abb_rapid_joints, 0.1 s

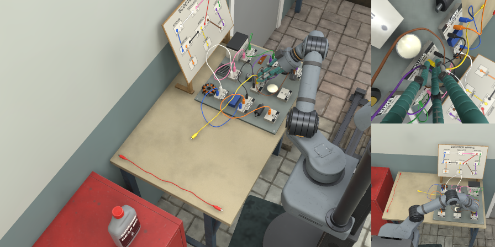R joints 30 43 56 83 27 76 -126, 498 -393 54, 60 35 -72, -12 93 35, 19. Torso joints 770. Base. Camera 2 911 1653, 34 -46 -82, -85 -52 -6
MoveAbsJ [30.3,43.2,55.8,83.4,27.4,76.1,-126.2], vmax, fine, tool0;
g_MoveTo 19.2;
Set_torso [770.3];
Set_base [0.0,0.0,0.0];

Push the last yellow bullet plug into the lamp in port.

MoveAbsJ [31.7,43.1,52.7,84.0,24.8,79.0,-125.4], vmax, fine, tool0;
Set_base [0.0,-0.1,0.0];
